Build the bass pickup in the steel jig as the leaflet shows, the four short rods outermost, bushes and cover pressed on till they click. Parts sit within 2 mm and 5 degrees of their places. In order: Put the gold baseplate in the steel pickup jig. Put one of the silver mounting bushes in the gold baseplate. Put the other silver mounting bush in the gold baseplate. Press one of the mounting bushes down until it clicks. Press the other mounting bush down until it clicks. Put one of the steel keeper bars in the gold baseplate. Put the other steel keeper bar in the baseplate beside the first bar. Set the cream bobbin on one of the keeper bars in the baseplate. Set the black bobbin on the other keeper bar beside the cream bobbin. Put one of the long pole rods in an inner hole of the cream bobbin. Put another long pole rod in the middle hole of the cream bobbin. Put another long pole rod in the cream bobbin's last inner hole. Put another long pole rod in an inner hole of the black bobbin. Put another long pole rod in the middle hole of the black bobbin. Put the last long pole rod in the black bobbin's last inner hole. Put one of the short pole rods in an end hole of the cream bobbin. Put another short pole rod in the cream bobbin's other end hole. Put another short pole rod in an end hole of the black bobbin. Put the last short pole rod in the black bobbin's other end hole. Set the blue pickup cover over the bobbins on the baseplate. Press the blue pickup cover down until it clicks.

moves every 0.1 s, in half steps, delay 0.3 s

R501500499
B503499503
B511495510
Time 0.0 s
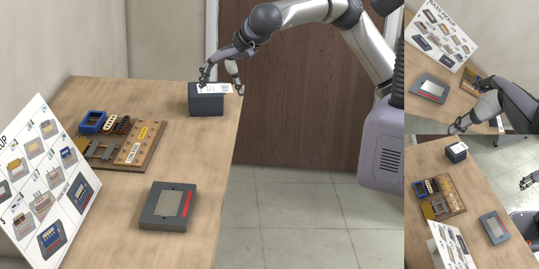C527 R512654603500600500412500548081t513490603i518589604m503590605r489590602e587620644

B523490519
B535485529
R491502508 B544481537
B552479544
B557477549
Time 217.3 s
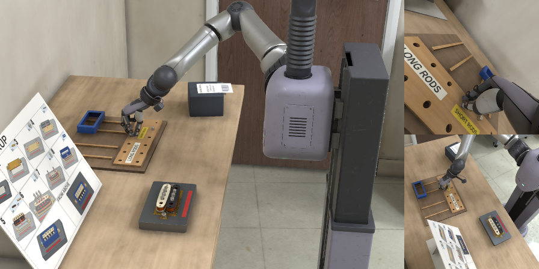C527 R450731696500600500401500513000t512532605i520543606m505547605r491534553e529651729

R502442490e520482504
R507414478e524470500
R515404451e519460491
R524416419
R531440391
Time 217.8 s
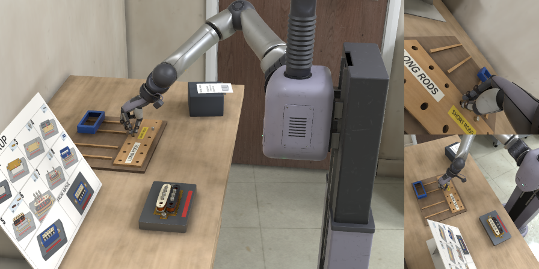C527 R450728696500600500401500513001t512532605i520543606m505547605r491534551e531650729

R536468373
R538486366t501508498i500500499
R539496362t501508497i500500499
R539498362t501509497i500499499r500500499
R539500362i500499499m500496498e436470415
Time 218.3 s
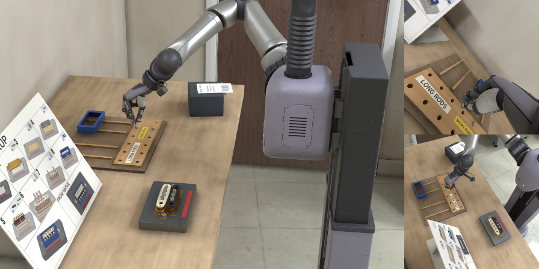C527 R454713680499600500401499513001t512532605i520543606m505547605r491535551e530640724

R541500360i500499499e436474409
R541500360i500500499r500501499
R539500359
R539500359
R539500362
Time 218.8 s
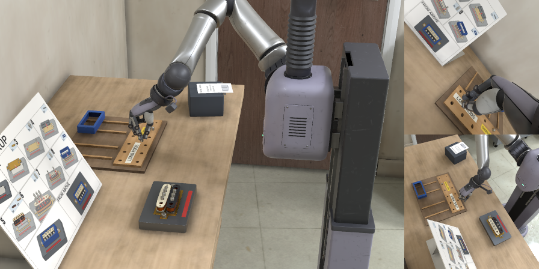C527 R461712652500600500401500513000t512532605i520543606m505547605r491535550e518633708

R539500362
R539500362
R541498360500498500500
R539506365
R537522374
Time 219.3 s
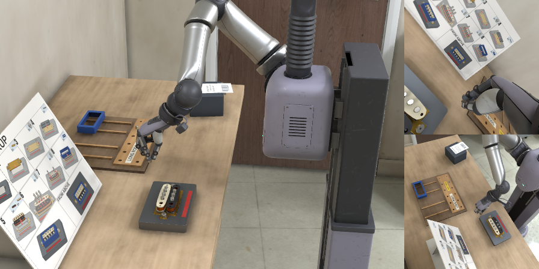C527 R469712624500600500401500513000t512532605i520543606m505547605r491536549e507629684

R530538402
R518550440
R508544471
R503530492
hold
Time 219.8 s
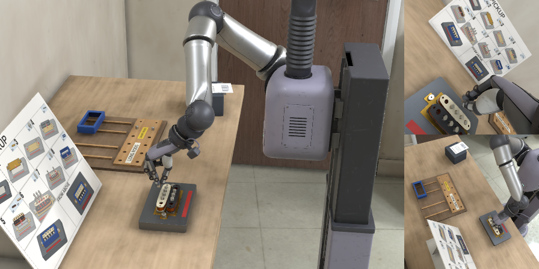C527 R476715598500600501401500512000t512532605i520543606m505547605r491536549e504632660

hold
hold
hold
R500498500
hold
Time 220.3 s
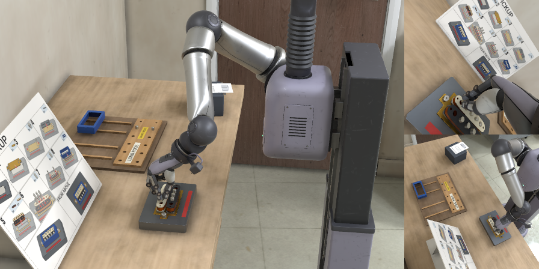C527 R477721594500600500401500512000t512532605i520543606m505547605r491536549e502636655

R499498501
hold
hold
Rt502508497i499500498
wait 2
Rt502507498i499497499m500497499
hold
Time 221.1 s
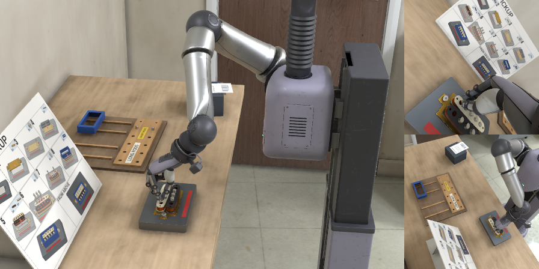C527 R477721594500600500401500512000t512533605i520544606m505547605r491536549e502635655

hold
hold
hold
hold
R504500499497500506500
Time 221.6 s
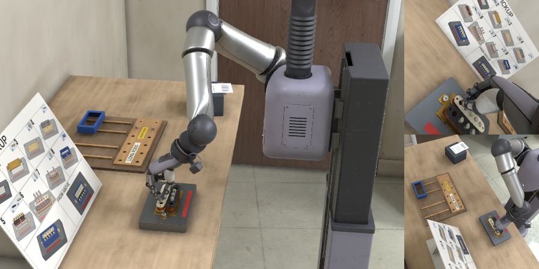C527 R477721594500600500401500512000t514534604i520546606m505547606r491536549e502635655

R507502502497500508500
R507504502497500508500
R504506502
R503506500500500503500
R501506499
R501508499
